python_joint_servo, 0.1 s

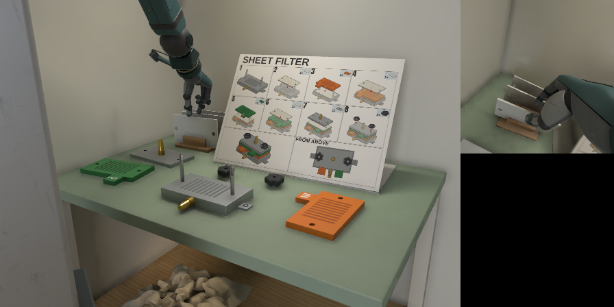R joints 50 85 59 -2 24, 537 -524 112, 23 11 -97, 37 -93 -2, 11, tips 15 28 124, 16 65 125, 6 44 74. Torso joints 947. Base. Camera -528 -105 361, 85 -42 -32, -45 -89 -2
arm.servo_j([0.870, 1.480, 1.025, -0.034, 0.412])
arm.gripper.move(0.011)
arm.move_thumb(0.015, 0.028, 0.124)
arm.move_index(0.016, 0.065, 0.125)
arm.move_middle(0.006, 0.044, 0.074)
torso.move(0.947)
base.move(0.000, 0.000, 0.000)

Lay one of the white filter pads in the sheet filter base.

arm.servo_j([0.870, 1.544, 0.962, -0.032, 0.410])
arm.move_index(0.015, 0.065, 0.125)
